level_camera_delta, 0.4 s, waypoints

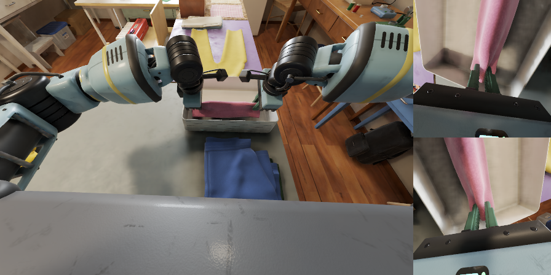R 178 367 354, -4 94 33, 2 -33 94, 13. L -31 367 358, 8 94 32, -2 33 -95, 12. Base. Camera 428, 0 86 51, 100 0 0

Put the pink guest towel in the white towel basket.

R501520528498500499494 L501519529498500500494 B500500500
